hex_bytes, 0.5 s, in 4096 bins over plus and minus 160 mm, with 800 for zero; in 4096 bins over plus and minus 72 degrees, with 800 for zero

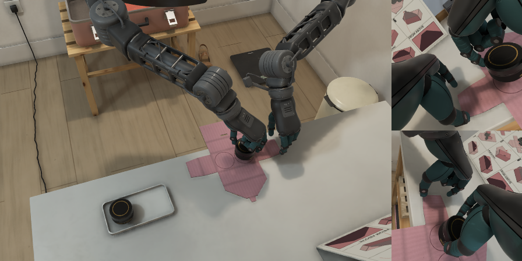R 151 827 584, 0 100 -1, 92 0 -39, 33, tips 15 13 124, 14 77 125, 6 45 63, -10 42 56. L 240 851 612, 0 100 -1, -32 1 95, 34, tips 15 -13 125, 15 -81 125, 6 -43 74, -10 -40 66. Base. Camera 1723, 1 80 61, 100 -1 0

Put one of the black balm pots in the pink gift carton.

82480B8897FE8057FAD26800800800800800800800800800800800800800800800800800800A61800800800800800800800800800800800800800800800
